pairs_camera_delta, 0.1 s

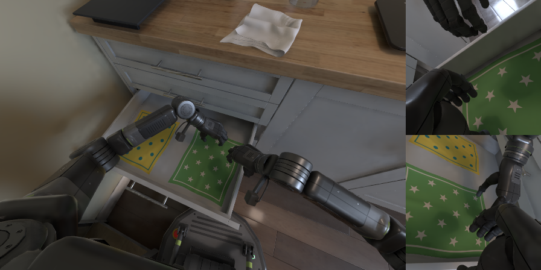R 131 115 550, 7 46 88, -66 -65 39, 54, tips 15 13 124, 21 82 125, 4 81 125, -12 82 122, -27 84 109. L 42 28 666, 7 46 88, -96 -20 18, 53, tips 15 -13 124, 21 -81 125, 4 -81 125, -13 -81 122, -28 -83 110. Base. Head 14 46. Camera 1153, -7 -46 -88

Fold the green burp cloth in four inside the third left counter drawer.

R: position x=-31 y=+5 z=+7 rotation rx=-0.4 ry=-2.4 rz=-3.3 grip=-1 thumb thumb_x=+0 thumb_y=+0 thumb_z=+0 index index_x=+0 index_y=+0 index_z=+0 middle middle_x=+0 middle_y=+0 middle_z=+0 ring ring_x=+0 ring_y=+0 ring_z=+0 | L: position x=+7 y=+11 z=+26 rotation rx=+0.1 ry=+1.5 rz=+2.9 grip=+1 thumb thumb_x=+0 thumb_y=+0 thumb_z=+0 index index_x=+0 index_y=+0 index_z=+0 middle middle_x=+0 middle_y=+0 middle_z=+0 ring ring_x=+0 ring_y=+0 ring_z=+0 little little_x=+0 little_y=+0 little_z=+0 | base forward=+0 left=+0 turn_left=+0.0
